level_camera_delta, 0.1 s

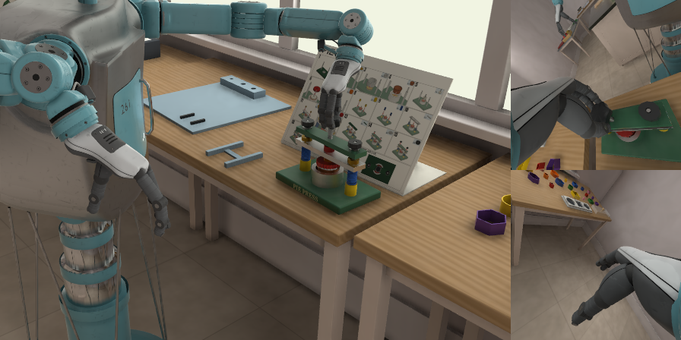R -179 452 767, 0 100 0, 92 0 -39, 96, tips 15 -12 123, 21 106 124, 4 106 125. L 184 527 1336, 2 100 -2, 42 1 91, 38, tips 16 -19 125, 24 -72 126, 6 -71 126. Base. Camera 710, 1 44 90, 100 -1 0

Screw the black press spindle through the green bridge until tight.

L499500501500499501486t502483497i499507498m500507498
